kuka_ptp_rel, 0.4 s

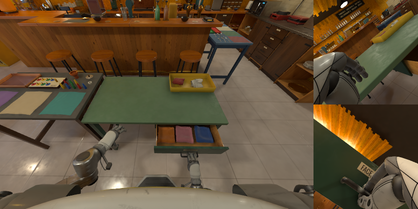R joints -2 30 -75 53 -105 -90 158, 343 -235 682, 90 0 -43, 43 1 90, 0, tips 18 45 133, 21 54 134, 7 52 133, -12 54 129. L joints -15 56 -47 128 -40 -35 76, 391 225 876, 39 -13 -91, -86 30 -41, 80, tips 11 -3 134, 25 -99 136, 6 -99 135, -11 -100 131. Torso joints 820. Base. Head 0 50. Camera 128 0 1515, 64 0 -77, 0 -100 0

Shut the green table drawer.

R: PTP_REL {A1 2.60, A2 -0.71, A3 0.82, A4 -1.63, A5 0.93, A6 2.32, A7 0.86}
R: SET_thumb({thumb_x 0.0, thumb_y 0.1, thumb_z 0.0})
L: GRIP(79.9)
